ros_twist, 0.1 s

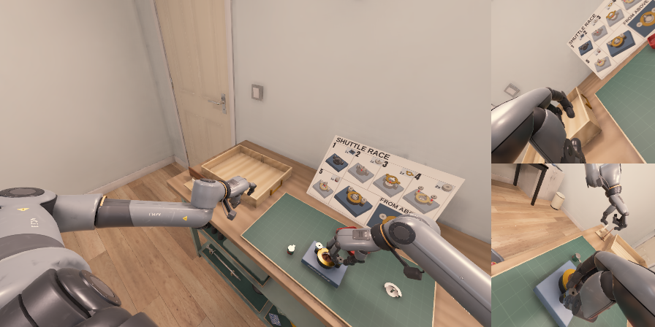R 528 -62 875, 0 0 -100, -7 100 0, 9, tips 17 35 122, 25 61 124, 6 61 123, -13 42 57. L 558 304 926, 34 6 -94, -92 21 -32, 20, tips 17 -21 108, 26 -72 109, 6 -44 75, -13 -40 66. Camera 126 44 1440, 71 41 -57, 50 -87 0

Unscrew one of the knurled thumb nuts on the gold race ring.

right_twist: {linear: {x: 0.005, y: -0.002, z: 0.001}, angular: {x: 0.02, y: -0.01, z: 1.29}}
right_gripper: {position: 0.000}
right_thumb: {thumb_x: 0.000, thumb_y: 0.000, thumb_z: 0.000}
right_index: {index_x: 0.000, index_y: 0.000, index_z: 0.000}
right_middle: {middle_x: 0.000, middle_y: 0.000, middle_z: 0.000}
right_ring: {ring_x: 0.000, ring_y: 0.000, ring_z: 0.000}
left_twist: {linear: {x: 0.000, y: 0.000, z: 0.000}, angular: {x: 0.00, y: 0.00, z: 0.00}}
left_gripper: {position: 0.021}
left_thumb: {thumb_x: 0.000, thumb_y: 0.000, thumb_z: 0.000}
left_index: {index_x: 0.000, index_y: 0.000, index_z: 0.000}
left_middle: {middle_x: 0.000, middle_y: 0.000, middle_z: 0.000}
left_ring: {ring_x: 0.000, ring_y: 0.000, ring_z: 0.000}
